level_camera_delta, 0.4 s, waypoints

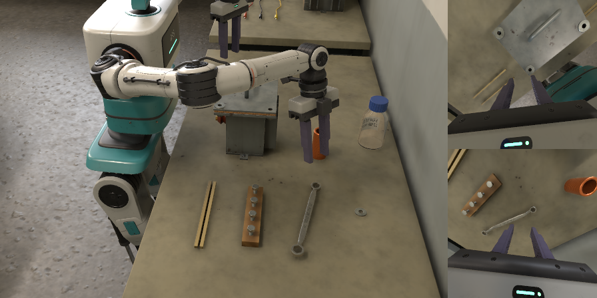R 237 747 1003, 12 98 -18, 81 0 58, 47. L 16 650 1418, 0 100 0, -63 0 -78, 47. Base. Camera 1784, 0 59 81, 100 0 0

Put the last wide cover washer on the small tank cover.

R621585440490450488500 L500500500 B500500500
